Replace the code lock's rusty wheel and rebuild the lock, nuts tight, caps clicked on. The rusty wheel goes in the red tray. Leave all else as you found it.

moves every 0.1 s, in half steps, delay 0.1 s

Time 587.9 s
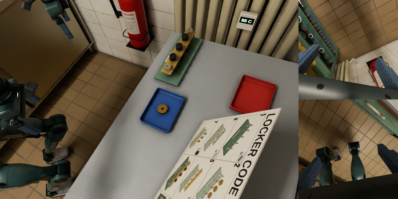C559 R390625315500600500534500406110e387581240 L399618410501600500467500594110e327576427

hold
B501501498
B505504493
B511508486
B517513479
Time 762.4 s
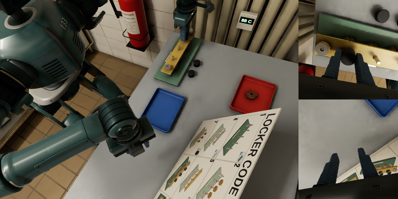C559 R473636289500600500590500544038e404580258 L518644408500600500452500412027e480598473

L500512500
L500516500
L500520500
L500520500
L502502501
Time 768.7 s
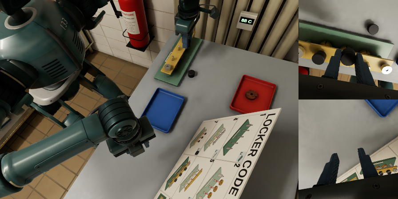C559 R473636289500600500590500544038e404580258 L516636392501600500452500412027e488595459

L470520516
L490524505
hold
hold
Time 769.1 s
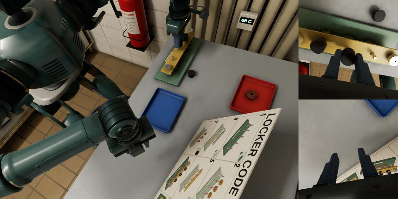C559 R473636289500600500590500544038e404580258 L510640395500600500452500412027e485596465

hold
L500502500
hold
L499506502
L501508503
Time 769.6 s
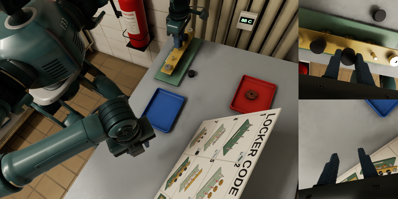C559 R473636289500600500590500544038e404580258 L510640395500600500452500412027e485597465

L500512500
L500512500
L500512500
L500512500
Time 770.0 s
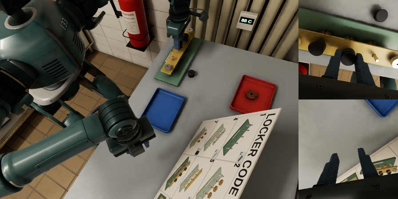C559 R473636289500600500590500544038e404580258 L510642395500600500452500412027e485597465

L500512500
L500510500
L500510500
L500512500
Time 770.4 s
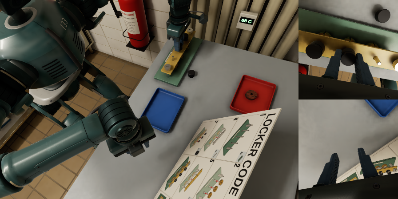C559 R473636289500600500590500544038e404580258 L511645395500600500452500412027e485598466

L500518500
L500522500
hold
L500502500
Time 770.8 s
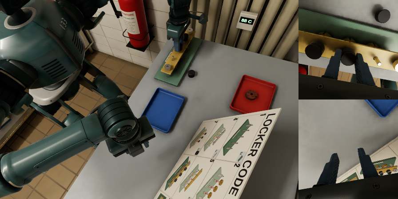C559 R473636289500600500590500544038e404580258 L511645395501600500452500412027e485598466

hold
hold
hold
hold
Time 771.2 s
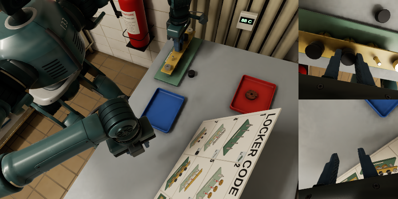C559 R473636289500600500590500544038e404580258 L511645395500600500452500412027e485598466

hold
L500498500
L500496500
hold
hold
L500500500
hold
hold
hold
L500500500500500500513
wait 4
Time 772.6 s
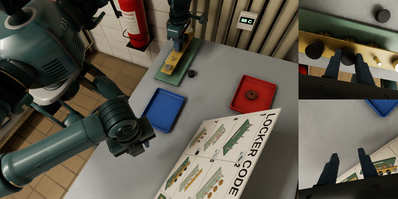C559 R473636289500600500590500544038e404580258 L511645395500600500452500412029e485598466

hold
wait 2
L500492500
L500474500
L502460494
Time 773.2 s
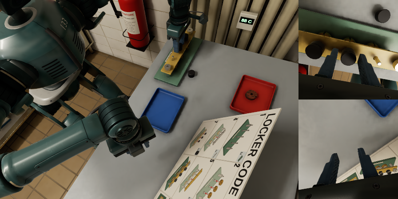C559 R473636289500600500590500544038e404580258 L511644395500600500452500412040e485598466

L508462482
L518478464
L530500440
L536522426
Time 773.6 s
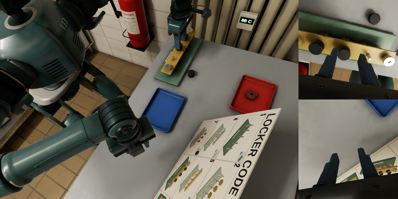C559 R473636289500600500590500544038e404580258 L512637391500600500452500412040e487596461

L535542423
L530556434e523514434
L521562454e515518454
L512558475e505518477
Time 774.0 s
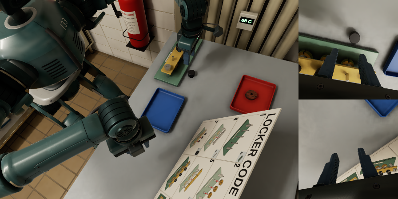C559 R473636289500600500590500544038e404579257 L520646374500600500452500412040e494599443

L507546490
L503526497
L500510500
hold
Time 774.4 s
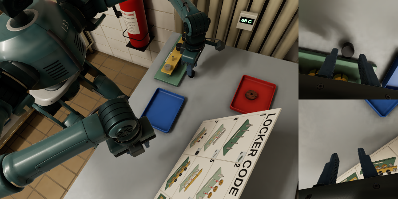C559 R473636289500600500590500544038e404581258 L521654372500600500452500412040e495601442

hold
hold
L500516500
L500530500
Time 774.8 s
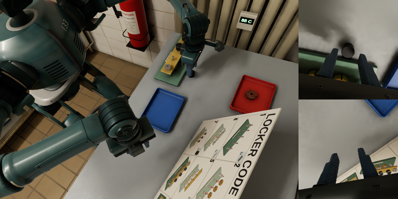C559 R473636289500600500590500544038e404581258 L521655372500600500452500412040e495601442

L500534500
L499526502
L500514500
hold
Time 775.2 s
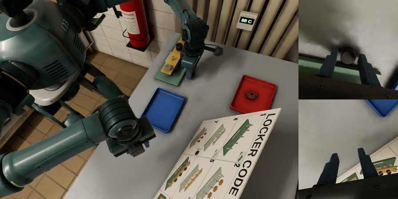C559 R473636289500600500590500544038e404581258 L521661372500600500452500412040e495604442

L500500500
hold
L500500500500500500460
L500500500
hold
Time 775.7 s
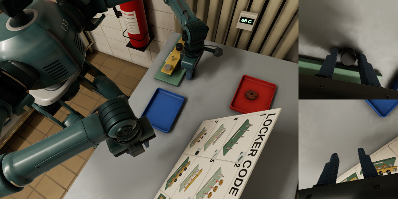C559 R473636289500600500590500544038e404581258 L521662372500600500452500412037e495604442

hold
L500496500
L500478500
L499454502
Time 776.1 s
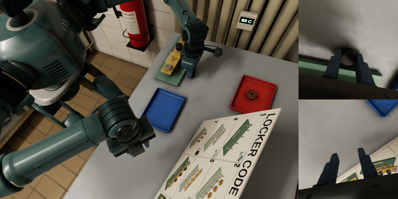C559 R473636289500600500590500544038e404581258 L521661372500600500452500412027e495604442

L490426505
L477410512
L459408523e490456526
L442424532
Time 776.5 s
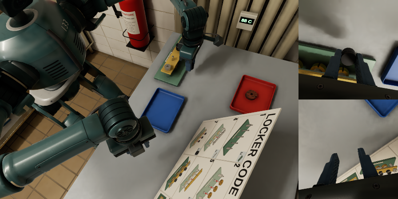C559 R473636289500600500590500544038e404581258 L519647373501600500452500412027e494599444

L434456536
L436488536
L457512524501500503500
L480524510
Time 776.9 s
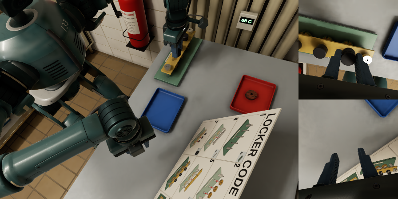C559 R473636289500600500590500544038e404581258 L506636381501600499452500412027e490595454

L495520503
hold
hold
hold
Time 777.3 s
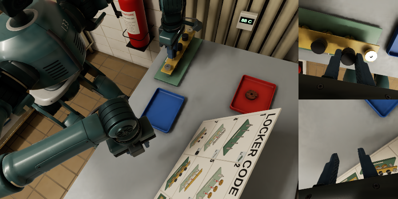C559 R473636289500600500590500544038e404581258 L503640382500600500452500412027e490596455

hold
L498502499
L496504499
L498508499
L500512500
L500512500
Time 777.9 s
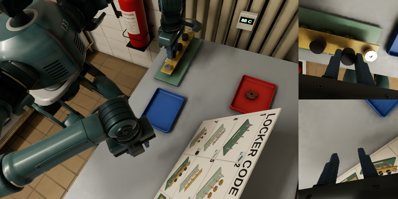C559 R473636289500600500590500544038e404581258 L503641382500600500452500412027e490596455

L500512500
L500514500
L500512500
L498512499
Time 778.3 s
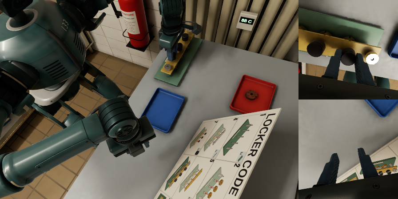C559 R473636289500600500590500544038e404581258 L503643382500600500452500412027e490598455

L498512499
L498512499
L500518500
L498522499
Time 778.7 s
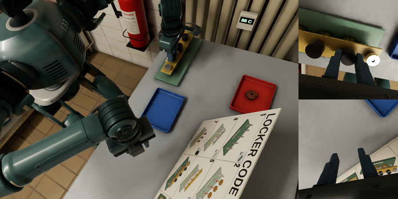C559 R473636289500600500590500544038e404581258 L503645382501600500452500412027e490598456

hold
L500500500
hold
hold
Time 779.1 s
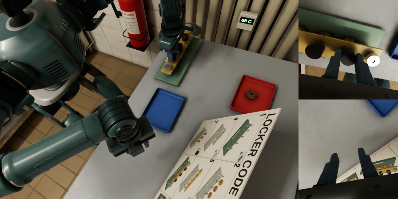C559 R473636289500600500590500544038e404581258 L503645382500600500452500412027e490598456

hold
hold
hold
L498498499
L498496499
hold
hold
L500500500
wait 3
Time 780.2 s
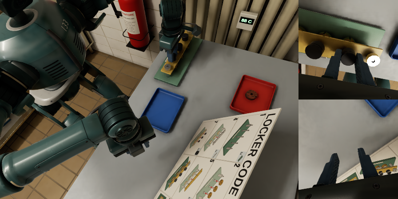C559 R473636289500600500590500544038e404581258 L503645382500600500452500412027e490598456

L500500500500500500523
hold
hold
hold
hold
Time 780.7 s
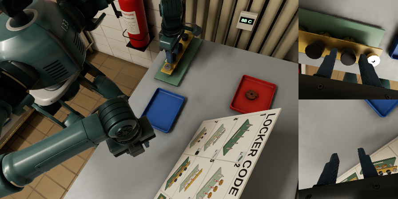C559 R473636289500600500590500544038e404581258 L503645382500600500452500412048e490598456

hold
L500492500
L498474499
L497458503
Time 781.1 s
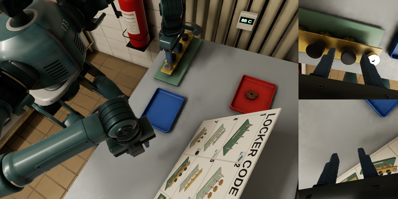C559 R473636289500600500590500544038e404581258 L503643382500600500452500412050e490598456

L492452512
L485452527
L473450546
L463452562
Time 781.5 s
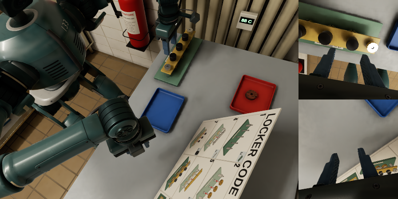C559 R473636289500600500590500544038e404581258 L501633386500600500452500412050e489595457

L459456569
L459464569
L463476562
L472486550
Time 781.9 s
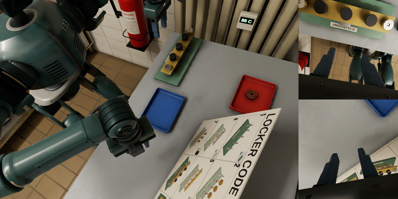C559 R473636289500600500590500544038e404581258 L491624402501600499452500412050e480594472

L481500532
L488506517
hold
L499502502
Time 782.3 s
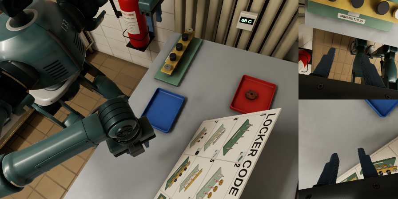C559 R473636289500600500590500544038e404581258 L488624407501600500452500412050e477595476

hold
hold
hold
hold
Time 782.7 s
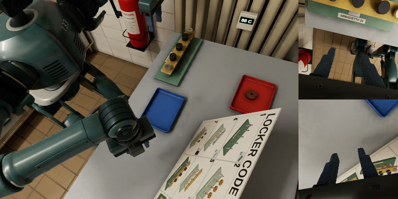C559 R473636289500600500590500544038e404581258 L488624407500600500452500412050e476595476

hold
hold
hold
hold
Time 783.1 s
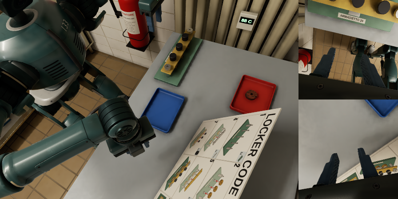C559 R473636289500600500590500544038e404581258 L488624407500600500452500412050e476595476

done
